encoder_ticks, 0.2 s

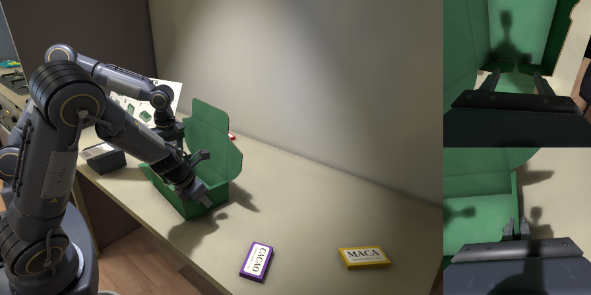R joints -12 23 -6 119 -66 20 61, 493 -180 37, 51 1 -86, 3 -100 0, 12. L joints -15 39 14 85 -29 69 -49, 492 50 86, 1 -1 -100, -100 -2 -1, 74. Torso joints 403. Base. Camera 129 -807 599, 50 73 -46, 82 -57 -2
1908,2311,1984,3404,1294,2275,2739,12,1877,2495,2209,3011,1722,2830,1495,74,403,0,0,2048

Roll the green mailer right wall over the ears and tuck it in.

1907,2320,1976,3403,1287,2273,2746,8,1879,2501,2204,3024,1718,2815,1500,75,402,0,0,2048
